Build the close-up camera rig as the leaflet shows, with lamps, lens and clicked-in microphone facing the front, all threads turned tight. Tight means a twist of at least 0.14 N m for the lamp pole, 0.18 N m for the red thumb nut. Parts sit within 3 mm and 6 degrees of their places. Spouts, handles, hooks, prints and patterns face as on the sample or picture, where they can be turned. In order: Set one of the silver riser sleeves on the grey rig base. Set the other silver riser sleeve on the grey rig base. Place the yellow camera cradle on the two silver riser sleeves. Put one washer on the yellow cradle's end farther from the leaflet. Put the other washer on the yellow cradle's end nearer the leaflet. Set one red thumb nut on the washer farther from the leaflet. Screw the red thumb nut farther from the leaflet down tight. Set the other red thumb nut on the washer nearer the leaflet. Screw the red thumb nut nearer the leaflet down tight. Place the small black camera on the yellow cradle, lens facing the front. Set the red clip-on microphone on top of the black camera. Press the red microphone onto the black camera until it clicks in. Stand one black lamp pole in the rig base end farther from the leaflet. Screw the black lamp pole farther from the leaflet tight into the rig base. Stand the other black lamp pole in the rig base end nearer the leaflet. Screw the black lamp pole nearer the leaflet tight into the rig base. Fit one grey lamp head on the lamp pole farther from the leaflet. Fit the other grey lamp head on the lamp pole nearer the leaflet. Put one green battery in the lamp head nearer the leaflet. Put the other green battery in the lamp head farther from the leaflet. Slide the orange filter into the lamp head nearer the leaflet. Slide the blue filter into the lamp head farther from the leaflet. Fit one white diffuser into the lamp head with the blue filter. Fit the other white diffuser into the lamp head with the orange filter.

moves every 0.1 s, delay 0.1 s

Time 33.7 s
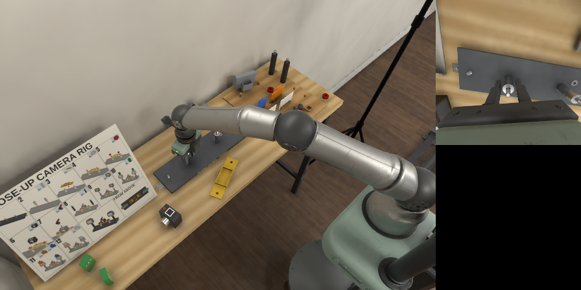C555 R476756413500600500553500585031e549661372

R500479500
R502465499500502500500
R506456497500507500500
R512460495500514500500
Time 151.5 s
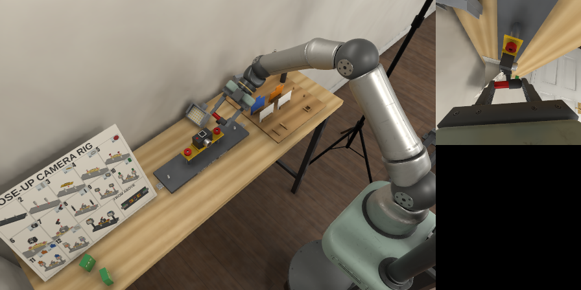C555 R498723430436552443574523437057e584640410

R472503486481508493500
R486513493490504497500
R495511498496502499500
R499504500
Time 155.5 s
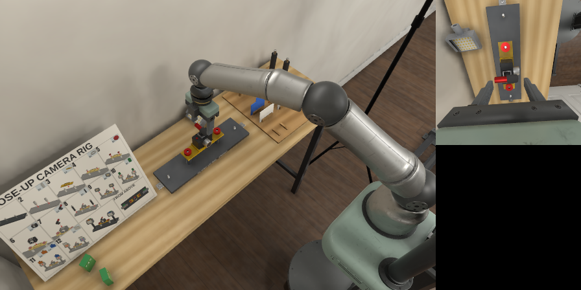C555 R489724424499600500568500427067e561641375

R501501500500500499500
hold
R500501500500500500460
R500500500500500500460
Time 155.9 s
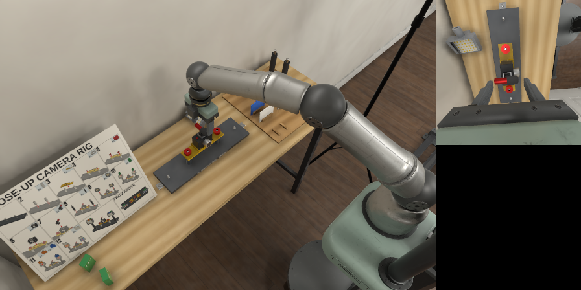C555 R489724424500600500568500427055e561642374

R500500500500500500460
R500501500500500500473
R500500500
hold
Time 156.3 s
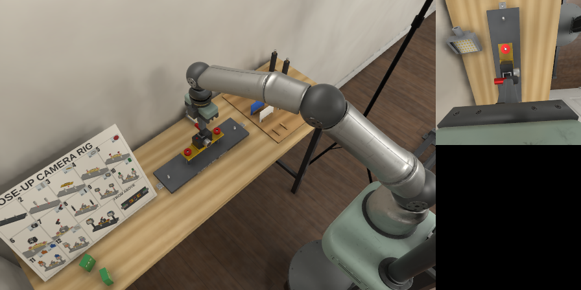C555 R489724424500600500568500427000e561642374

hold
R500501500
R500504500
R500505500
R500505500
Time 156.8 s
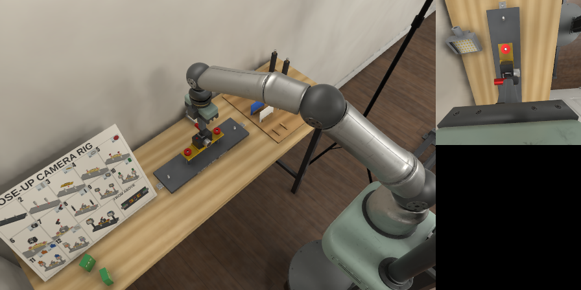C555 R489725424500600500568500427000e560642375

R500505500
R500508500
R500510500
R500512500
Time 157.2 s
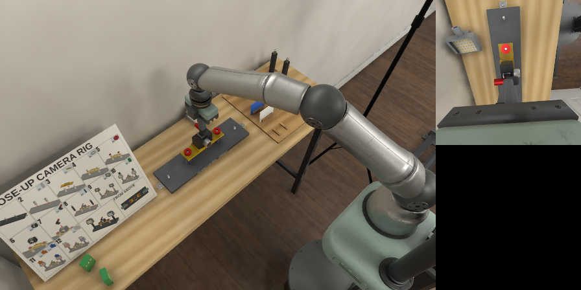C555 R489725424499600500568501427000e560642375

R500515500
R500517500
R500519500
R500520500
R500522500
R500523500
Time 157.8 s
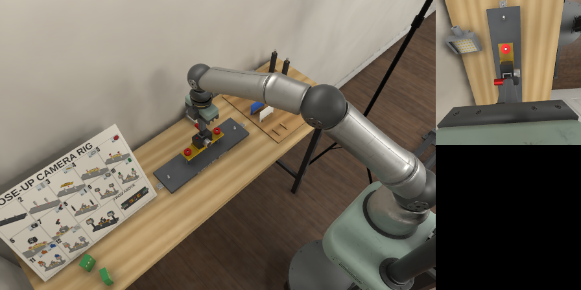C555 R489726424499600500568501427000e560642375

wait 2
R500506500
R501489502
R508477512501496500500
R517472524502492501500
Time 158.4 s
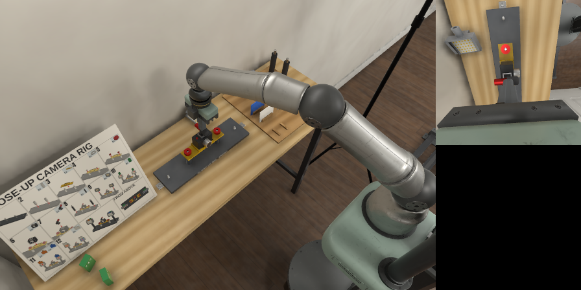C555 R489723425500600500569500428000e562640375

R523486536502488501500
R527499543503486501510
R530503545503485501506
R530503546503485501505e511497519
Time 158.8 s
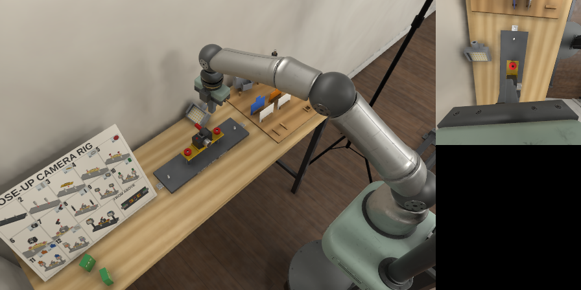C555 R500718442498600504581504442009e568636383

R530504546503485500500
R530505545503485500504
R530504546503485500500
R530504546504485500505
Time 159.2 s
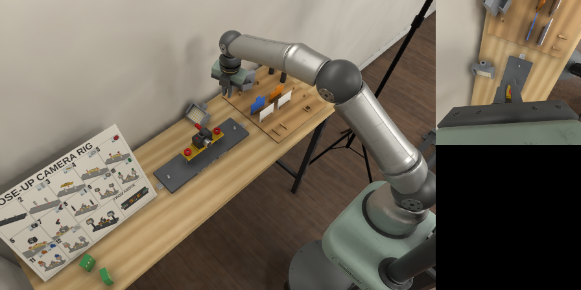C555 R514719462496600507593506463009e573637393

R529504545504485500500
R530504545504485500503
R530504546504485500500
R530504545504485500504
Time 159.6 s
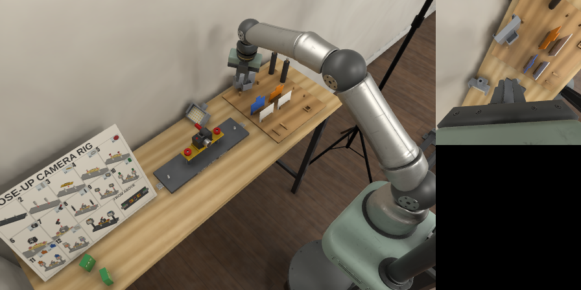C555 R527721483494599512599508485017e580639404

R530504546504485499500
R529504546504485499504
R530504546504486499500
R530503545504486499504
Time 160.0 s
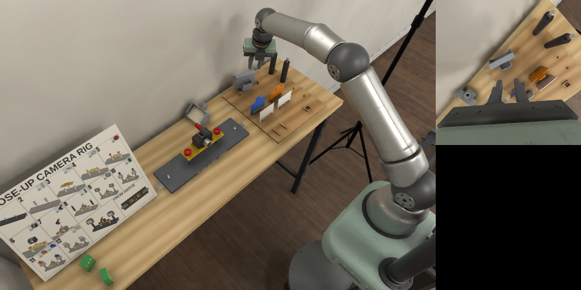C555 R541723503492598516599507509025e587645417

R530504545504485499500
R529504545504485499503
R529504545505486498500
R528504542505487498509
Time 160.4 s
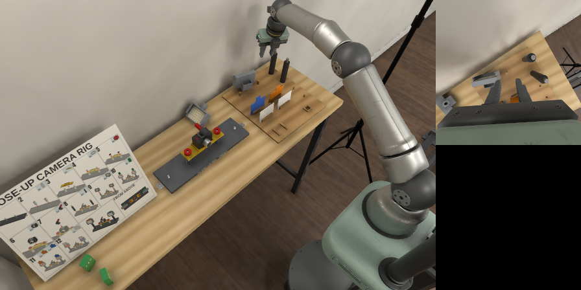C555 R554724523490597520595503531032e595657430

R521507532503490499500
R513509521502493500500
R506506510
hold
